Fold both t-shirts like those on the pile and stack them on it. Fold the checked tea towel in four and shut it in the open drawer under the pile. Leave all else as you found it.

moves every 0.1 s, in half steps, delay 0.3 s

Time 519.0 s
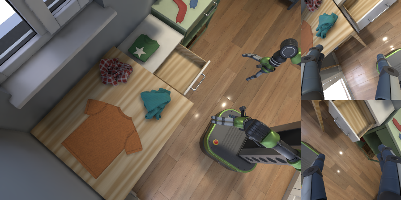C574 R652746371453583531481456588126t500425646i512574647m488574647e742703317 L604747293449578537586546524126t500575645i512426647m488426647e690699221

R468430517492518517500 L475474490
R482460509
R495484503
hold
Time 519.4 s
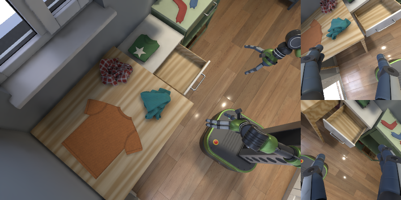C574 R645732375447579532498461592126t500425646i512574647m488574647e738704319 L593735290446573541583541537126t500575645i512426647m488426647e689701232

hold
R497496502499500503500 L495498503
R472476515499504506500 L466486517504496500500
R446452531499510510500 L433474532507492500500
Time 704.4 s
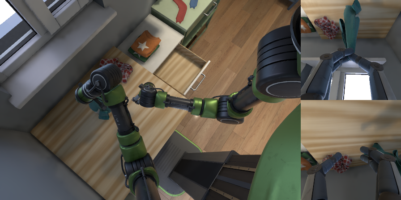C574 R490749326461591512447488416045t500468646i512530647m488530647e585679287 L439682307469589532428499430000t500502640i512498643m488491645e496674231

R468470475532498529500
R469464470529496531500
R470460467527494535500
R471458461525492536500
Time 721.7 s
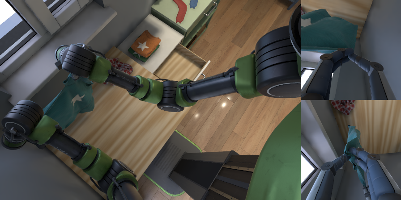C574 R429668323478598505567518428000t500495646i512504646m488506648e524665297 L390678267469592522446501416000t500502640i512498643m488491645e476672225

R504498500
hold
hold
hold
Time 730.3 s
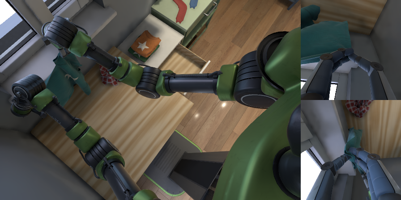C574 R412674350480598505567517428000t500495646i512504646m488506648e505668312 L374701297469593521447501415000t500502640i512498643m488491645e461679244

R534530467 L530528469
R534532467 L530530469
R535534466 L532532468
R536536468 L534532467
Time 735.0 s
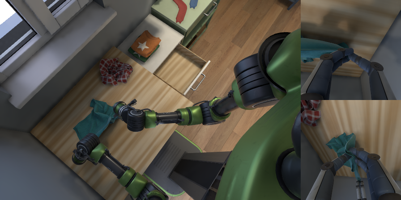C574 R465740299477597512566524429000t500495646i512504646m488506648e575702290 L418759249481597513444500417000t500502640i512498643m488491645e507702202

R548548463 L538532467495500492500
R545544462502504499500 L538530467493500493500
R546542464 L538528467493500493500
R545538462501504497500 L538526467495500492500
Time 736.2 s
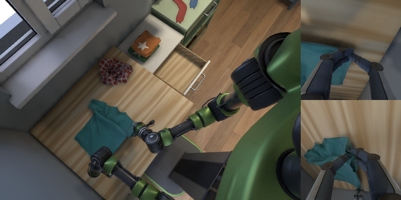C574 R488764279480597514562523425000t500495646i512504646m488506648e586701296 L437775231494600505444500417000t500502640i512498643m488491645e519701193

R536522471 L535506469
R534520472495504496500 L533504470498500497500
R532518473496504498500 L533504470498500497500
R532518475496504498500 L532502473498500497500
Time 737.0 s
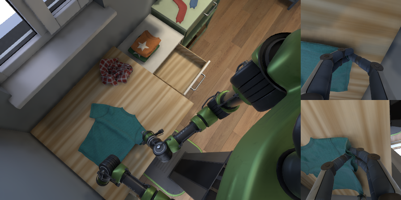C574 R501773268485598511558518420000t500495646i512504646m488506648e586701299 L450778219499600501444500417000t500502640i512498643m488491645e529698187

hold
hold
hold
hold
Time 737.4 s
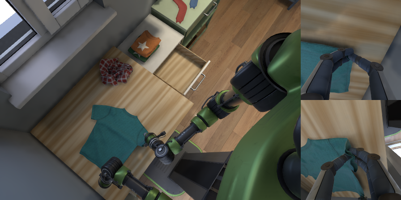C574 R503774266486598510557517420000t500495646i512504646m488506648e586701299 L452777217500600500444500417000t500502640i512498643m488491645e531697186

R498500501 L500500500
hold
hold
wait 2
R493492504500498500500 L498498504
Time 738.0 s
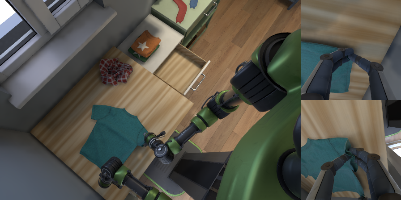C574 R503774266486599510557516420000t500495646i512504646m488506648e586701299 L452778217500600500444500417000t500502640i512498643m488491645e531697186

R486484508499496498500 L496496505
R478476514498494497500 L493494507
R475474516497494495500 L493494507
R471474518497492495500 L489494509
R469474519498492497500 L489494509
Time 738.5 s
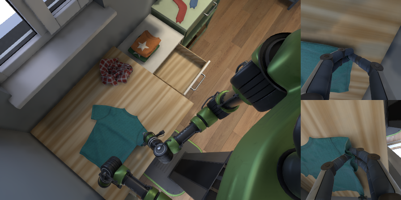C574 R502773267487599510558516420000t500495646i512504646m488506648e586701299 L451777218500600500444500417000t500502640i512498643m488491645e531698187

R468476520498492497500 L489494509
R466478521498492497500 L489496509
R463482523497490495500 L488498510
R461486524497488495500 L485498510
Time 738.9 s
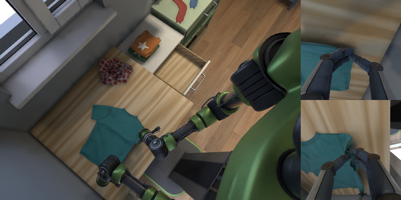C574 R496768270489599507562512423000t500495646i512504646m488506648e586701297 L450776219500600500444500417000t500502640i512498643m488491645e529698188

R459488525499486494500 L485498510
R459488525499486494500 L483498511
R458490527499484494500 L483500511
R457492525497484495500 L483500511
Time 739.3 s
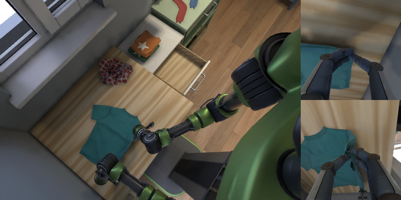C574 R490765274492600505568509427000t500495646i512503646m488506648e584701294 L447776221500600500444500417000t500502640i512498643m488491645e527699189

R458496527498484497500 L485500510
R457498525498486497500 L485500510
R459506525498486497500 L486502511
R458512524498484497500 L488506510
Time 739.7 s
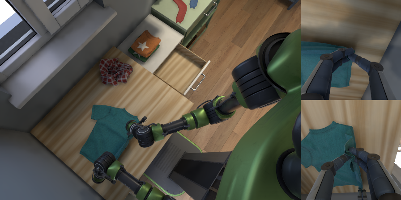C574 R482764279496600502575505433000t500495646i512503646m488506648e580702292 L444776223501600500444500417000t500502640i512498643m488491645e524700191

R459518525499484498500 L488508510
R458522524499486498500 L488510510
R463528523499486498500 L488512510
R463528521499486498500 L488512507
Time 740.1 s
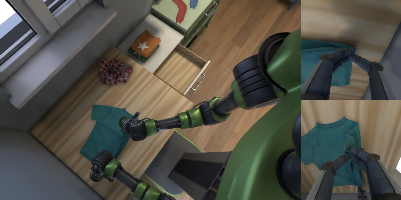C574 R475765283498600501580502441000t500495646i512503646m488506648e575702290 L441777225501600500444500417000t500502640i512498643m488491645e521700193

R469530519500486500500 L488510507
R471528518500488500500 L492510505
R475530516500488500500 L493510507
R476528515500488500500 L494512506
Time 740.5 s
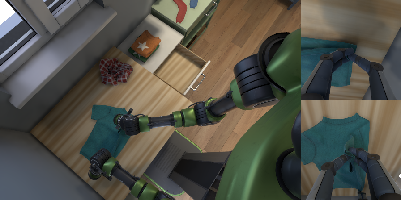C574 R467770287499600500585500448000t500495646i512503646m488506648e569702289 L439779226501600500444500417000t500502640i512498643m488491645e518701195

R478530514500490500500 L494510506
R480530513501490502500 L493510504
R484530512501492502500 L495510503
R488528510501492502500 L495508503
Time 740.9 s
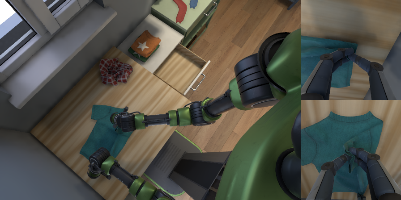C574 R463776290500600500589500454000t500495646i512503646m488506648e563702289 L437781228500600500444500417000t500502640i512498643m488491645e516701196

L498506501
hold
R500500500
hold
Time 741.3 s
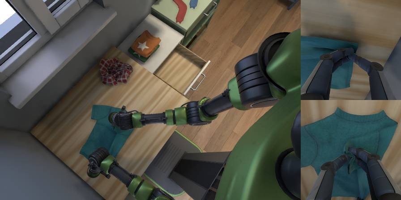C574 R459781292499600500591501459000t500495646i512503646m488506648e559701289 L436783228501600500444500417000t500502640i512498643m488491645e515702197

hold
R498500504 L498498501
R491502508 L495498503
R488502510 L493498504
R486500511 L493500504
R486500511 L492500503
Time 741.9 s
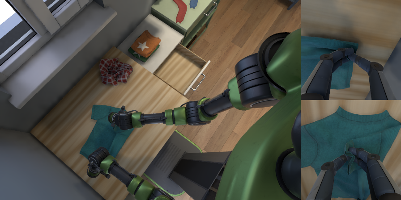C574 R459781293499600500591501459000t500495646i512503646m488506648e558701289 L436783228500600500444500417000t500502640i512498643m488491645e514702197

R486500508t500528482 L494500501
R490500506t500517489i500490494m500487492 Lt500494497i500503498m500509496
R492498505501500502500t500496497i500508499m500506498 L498498501t500510503i500490502m500496500
R493498504502500503500t500482499i500517500m500513499 Lt500520505i500482504m500487502
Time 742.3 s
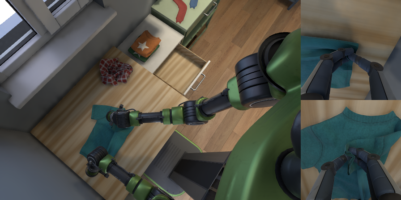C574 R456782295499600500591501459000t500495646i512503646m488506648e555700289 L434783229500600500444500417000t500502640i512498643m488491645e513702198

R495500503503500505500t500479500i500517501m500520500 Lt500523505i500481503m500485501
R497500502t500480501i500519501m500518500 Lm500487501
R497498502502500503500t500491501i500510501m500510500 Lt500507501m500494501
R497498502502500503500
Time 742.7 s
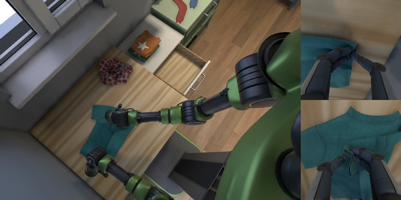C574 R454782296498600501591502459008t500487645i512512645m488512646e553700289 L433783229500600500444500417010t500514644i512488645m488485646e512702199

R495498503503500505500 L501498502
R495498503503500505500t500501500 Lm500501500
R497498502503500505500
R497498502
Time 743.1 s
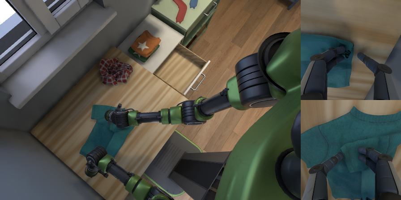C574 R453782296496600502591505459035t500473646i512525647m488525646e553700289 L433783229500600500444500417031t500525645i512478646m488476647e512702199

R495498503502500503500 L500498500
R490498506502500503500 L498496501
R485498510502500503500 L495496503
R481498512 L494496506
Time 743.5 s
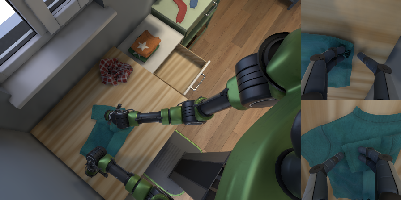C574 R452782297494600504591507459034t500474646i512525647m488525646e554700289 L433783230500600500444500417030t500525645i512477646m488477647e512702199

R480498513501500502500 L494496506
R479498511502500503500 L494496506
R480498513 L493496504
R481498512 L493496504
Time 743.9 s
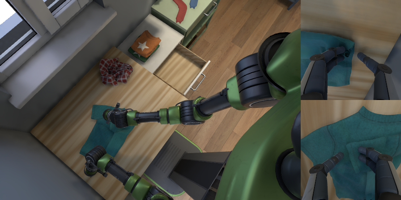C574 R449782299492600505591509459034t500474646i512525647m488525646e552699289 L432783230500600500444500417030t500525645i512477646m488477647e511702199

R480498513501500502500 L494496506
R480498510501500502500 L494496506
R480498510502500503500 L494496506
L495496503
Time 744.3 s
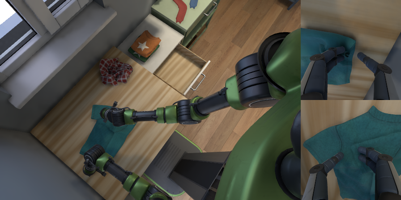C574 R445782301491599506591511459034t500474646i512525647m488525646e548698290 L431782231500600500444500417030t500525645i512477646m488477647e510702200

R496498505
hold
hold
hold
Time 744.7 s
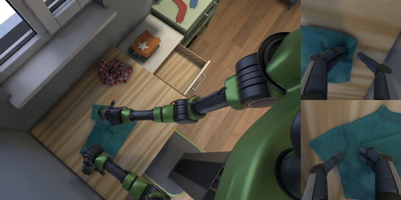C574 R442782302490599507591512460034t500474646i512525647m488525646e544697290 L429782232500600500444500417030t500525645i512477646m488477647e509702201

hold
R498486501497500495500 L499478503
R497470502495500492500 L496456505
R490454506492500486500 L489438509499502503500
R489446509490500488500 L487432513
R484438512492502491500 L481432519502502503500
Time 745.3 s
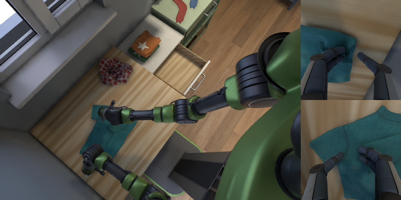C574 R442782303490599507591512460034t500474646i512525647m488525646e544697290 L429782232500600500444500417030t500525645i512477646m488477647e509702201

R483436515497504495500 L476432527502502503500
R479432520500506500500 L472436534503504505500
R477432524502508503500 L470440542503504505500
R475432528502508503500 L467446549503504505500
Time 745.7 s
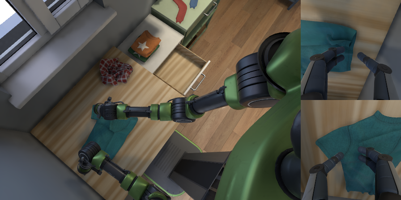C574 R440773304497600501591503459034t500474646i512525647m488525646e541696291 L427770234499600500443500418030t500525645i512477646m488477647e509702201

R473436529503508505500 L466454552503502505500
R471442530503508505500 L466462552503502505500
R475450528 L472472546502502503500
R484466520501504502500 L481482531
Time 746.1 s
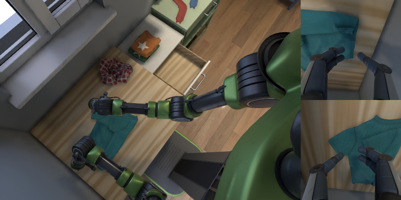C574 R436761308497600502589504455034t500474646i512525647m488525646e539695292 L421760241496600502442500419030t500525645i512477646m488477647e504702204

hold
R501494502
hold
hold
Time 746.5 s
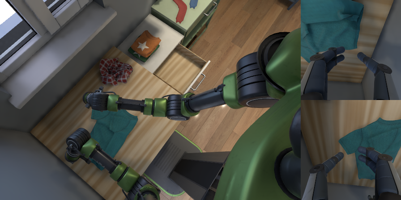C574 R431752313495600503587506452034t500474646i512525647m488525646e535694294 L416754249494600504441499420030t500525645i512477646m488477647e498702209

hold
hold
R499500498t500503499i500498499m500499500 L501498502500510500500i500499500m500499500
R497500499500498500500t500506498i500496499m500496499 L499498503498518501500
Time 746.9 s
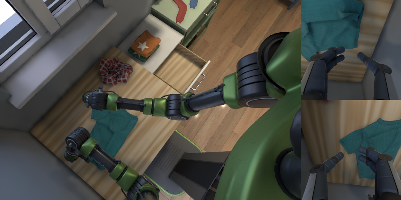C574 R431752313495600503587506452034t500474646i512525647m488525646e535694294 L415754250494600504441499420030t500525645i512477646m488477647e498702209

R494500499t500502500i500499500m500499500 L498498504498526501500
R493502500499496498500t500499500 L498500504498530501500
R493502500499496498500t500497501 L498500504499534498500
R491502501499496498500 L495500503499536498500
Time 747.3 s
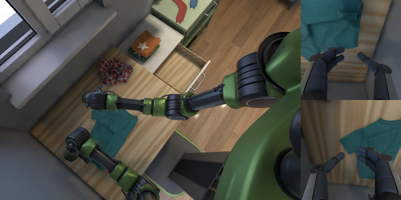C574 R430752313495600503588506452029t500477645i512523646m488524646e535693294 L415754250494600504436499424031t500525645i512477646m488476647e498702209

R491502501499496498500 L496500505499538498500
R490502499499496498500 L494500506497540499500
R490502499499496498500 L496498505497542499500
R490502499499494498500 L494498506497544499500
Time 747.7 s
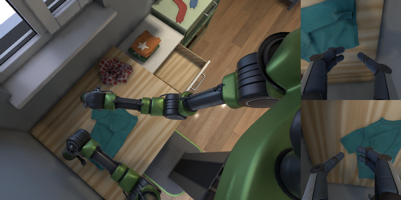C574 R428753313496600503589505454031t500475645i512524647m488524646e533692294 L414754251496600504421499438031t500525645i512476646m488476647e499702208

R489502502499494498500 L494498506499544498500
R489502502499494498500 L494500506499544498500
R488502500498496497500 L496500505498544501500
R490502499498496497500 L496500505498544501500
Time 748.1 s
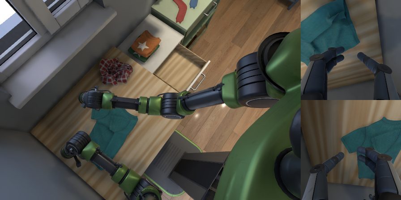C574 R426753313497600502590503457032t500475645i512524647m488524646e530691294 L413754252498600503408499461031t500525645i512476646m488476647e501702207

R488500500499496498500 L496500505497544499500
R491502501499496498500 L494498506499542498500
R491502501499496498500 L494498506499540498500
R491502501499496498500 L496498505499538498500
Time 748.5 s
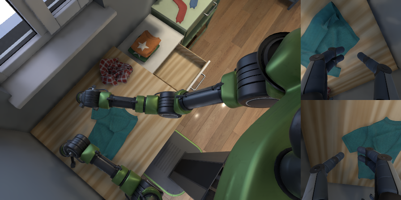C574 R424754313499600501591501459032t500475645i512524647m488524646e526689295 L412755253499600502401499487031t500525645i512476646m488476647e502702206

R491502501499496498500 L496500505497536499500
R493502500499496498500 L496500505498534501500
R493500500499496498500 L498500504500530500500
R494500499 L499498503500526500500
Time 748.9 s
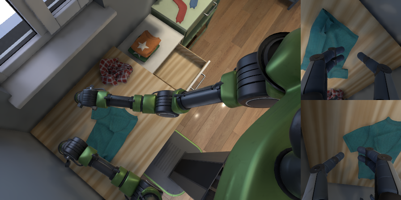C574 R422755313500600500592500462032t500475645i512524647m488524646e524687296 L410755254501600501401501511031t500525645i512476646m488476647e501702206

R497500499500498500500 L501498502499518498500
L501498502
hold
hold
